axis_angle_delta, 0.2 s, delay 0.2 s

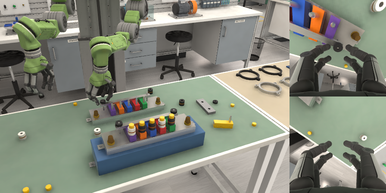R 463 -270 163, 0 1 -100, 80 -60 0, 29, tips 18 -22 146, 18 23 146, -18 22 146, -18 -23 146. L 452 -35 85, -12 -9 -99, 56 -83 1, 38, tips 18 27 147, 18 -27 147, -18 -26 147, -18 26 147. Base. Camera 1433 -18 680, -84 16 -52, 19 98 0

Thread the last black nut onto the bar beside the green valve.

right position: 0.0 0.0 0.0; rotation: -1.00 0.00 0.02 0.1; gripper: 2.9; thumb: 0.0 0.0 0.0; index: 0.0 0.0 0.0; ring: 0.0 0.0 0.0
left position: 0.1 0.6 2.4; rotation: 0.04 0.12 0.99 2.3; gripper: 3.8; thumb: 0.0 0.0 0.0; index: 0.0 0.0 0.0; middle: 0.0 -0.1 0.0; ring: 0.0 0.0 0.0
base: 0.0 0.0 0.0
